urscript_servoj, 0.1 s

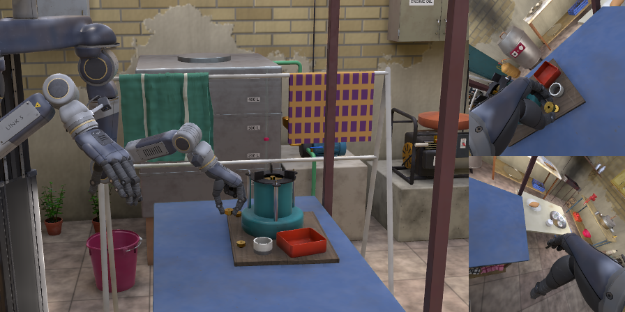R joints 54 56 -66 120 39 -98 40, 463 -204 331, 0 0 -100, 100 0 0, 96, tips 15 -12 123, 21 106 124, 4 106 125, -13 107 122, -28 104 102. L joints 31 6 -30 104 -15 -76 30, 472 275 143, 0 0 -100, -85 -52 0, 18, tips 15 -28 124, 24 -61 125, 6 -61 125, -10 -43 56, -22 -42 51. Torso joints 715. Base. Camera 1268 -1162 735, -46 85 -26, 88 48 -1
servoj([0.9453, 0.9860, -1.1528, 2.0887, 0.6887, -1.7140, 0.7056]) # right
rq_move(0) # right
set_thumb([0.015, -0.012, 0.123]) # right
set_index([0.021, 0.106, 0.124]) # right
set_middle([0.004, 0.106, 0.125]) # right
set_ring([-0.013, 0.107, 0.122]) # right
set_little([-0.028, 0.104, 0.102]) # right
servoj([0.5494, 0.1047, -0.5194, 1.8073, -0.2637, -1.3286, 0.5176]) # left
rq_move(206) # left
set_thumb([0.015, -0.028, 0.124]) # left
set_index([0.024, -0.061, 0.125]) # left
set_middle([0.006, -0.061, 0.125]) # left
set_ring([-0.010, -0.043, 0.056]) # left
set_little([-0.022, -0.042, 0.051]) # left
set_torso([0.715])
set_base([0.000, 0.000, 0.0000])

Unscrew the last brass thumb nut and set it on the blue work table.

servoj([0.9446, 0.9860, -1.1531, 2.0877, 0.6882, -1.7132, 0.7057]) # right
servoj([0.5262, -0.0184, -0.5375, 1.7798, -0.3164, -1.1898, 0.5168]) # left
rq_move(247) # left
set_thumb([0.015, -0.036, 0.122]) # left
set_index([0.023, -0.056, 0.124]) # left
set_middle([0.006, -0.057, 0.123]) # left
set_base([0.000, 0.000, -0.0004])
